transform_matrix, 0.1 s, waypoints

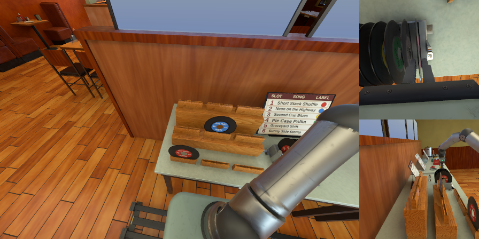R 404 -526 176, 0 0 -100, -1 -100 0, 12. Base. Camera 11 162 727, 66 10 -74, 15 -99 0
matrix: 1.000 -0.011 -0.004 0.404 -0.011 -1.000 -0.004 -0.526 -0.004 0.004 -1.000 0.176; gripper: 0.012
base: 0.000 0.000 0.000

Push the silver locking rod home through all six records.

matrix: 1.000 -0.012 -0.004 0.404 -0.012 -1.000 -0.004 -0.525 -0.004 0.004 -1.000 0.212
base: 0.000 0.001 0.000
